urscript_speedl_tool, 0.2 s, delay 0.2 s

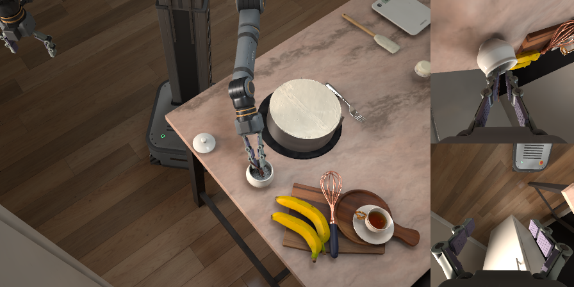R -544 943 813, 0 100 0, 99 0 -14, 106. L 122 1157 554, 23 59 -78, 90 -44 -7, 14. Camera 1245, -1 88 47, 100 1 0

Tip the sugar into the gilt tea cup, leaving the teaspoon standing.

speedl(in_tool([0.000, 0.000, 0.000, 0.00, 0.00, 0.00]), a=5) # right
rq_move(0) # right
speedl(in_tool([-0.021, 0.007, -0.067, 0.00, 0.00, 0.00]), a=5) # left
rq_move(192) # left
